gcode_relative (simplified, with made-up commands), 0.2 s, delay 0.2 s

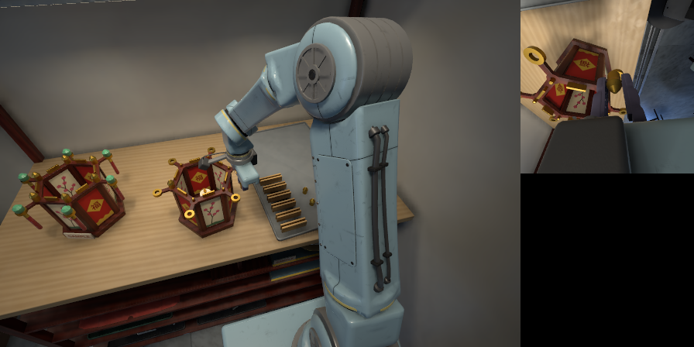R 490 94 228, 0 -1 -100, -98 -18 0, 19. Base. Camera 18 164 748, 67 -18 -72, -25 -97 0

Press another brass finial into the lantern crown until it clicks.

G91 G1 X3.5 Y45.5 Z4.4 A0.0 B0.0 C0.0 S0.0
